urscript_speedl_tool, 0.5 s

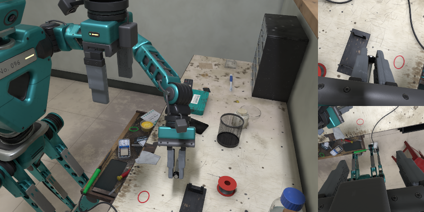R -82 231 428, 0 100 0, -31 0 -95, 94. L 55 518 463, -1 83 -56, -99 9 14, 16. Camera 627, 1 55 83, 100 -2 0

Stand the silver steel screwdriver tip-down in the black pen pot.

speedl(in_tool([0.000, 0.000, 0.000, 0.00, 0.00, 0.00]), a=5) # right
rq_move(0) # right
speedl(in_tool([-0.036, -0.146, -0.179, 0.42, 0.54, -0.29]), a=5) # left
rq_move(254) # left
